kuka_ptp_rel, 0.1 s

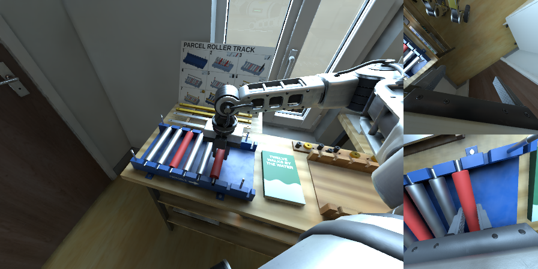R joints 87 55 -100 115 -97 80 101, 389 -217 45, -1 0 -100, -64 -77 1, 27. L joints 152 62 -123 102 -60 107 -143, 360 329 340, 0 0 -100, 0 100 0, 110. Torso joints 420. Base. Head -23 44. Camera 116 -32 448, 67 -28 -69, -39 -92 0

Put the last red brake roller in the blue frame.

R: PTP_REL {A1 -0.36, A2 -0.12, A3 -0.14, A4 -0.25, A5 -0.34, A6 -0.33, A7 -0.05}
R: GRIP(0.0)
